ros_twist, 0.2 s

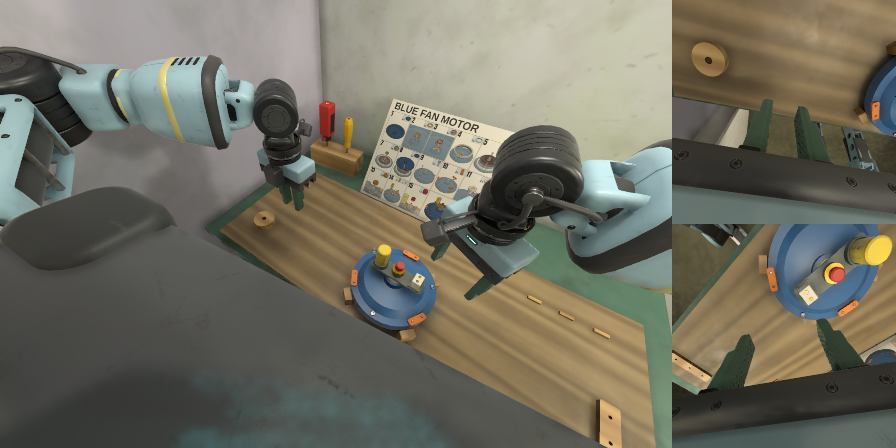R 375 -51 215, 0 0 -100, 59 80 0, 70. L 410 302 189, -1 0 -100, -16 -99 0, 26. Base. Camera 110 36 576, 57 30 -77, 46 -89 0

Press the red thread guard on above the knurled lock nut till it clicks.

right_twist: {linear: {x: -0.027, y: -0.132, z: 0.028}, angular: {x: -0.01, y: 0.03, z: 0.70}}
right_gripper: {position: 0.070}
left_twist: {linear: {x: 0.000, y: 0.000, z: 0.000}, angular: {x: 0.00, y: 0.00, z: 0.00}}
left_gripper: {position: 0.026}
cmd_vel: {linear: {x: 0.000, y: 0.000}, angular: {z: 0.00}}
